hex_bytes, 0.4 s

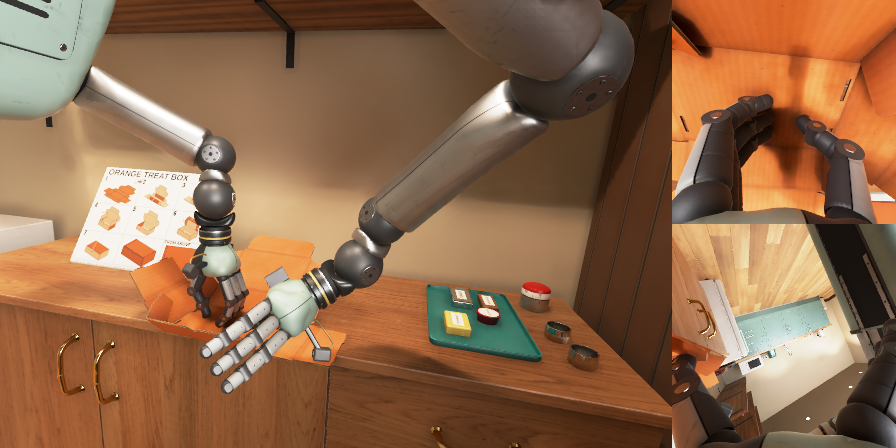R -145 284 442, -81 49 -31, 17 -30 -94, 126, tips 0 -104 124, 23 103 129, 0 102 129, -23 102 129. L -224 333 651, 0 100 0, -96 0 26, 27, tips 0 23 145, 23 -21 147, 0 -21 147, -23 -21 147. Base. Camera 354, 1 21 98, 100 -6 0

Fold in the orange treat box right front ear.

78E6785E1800800800000800815808800800800800800800800800800800800800800800800C1B8007F48098007F37FA8008008008007F27F7800800800
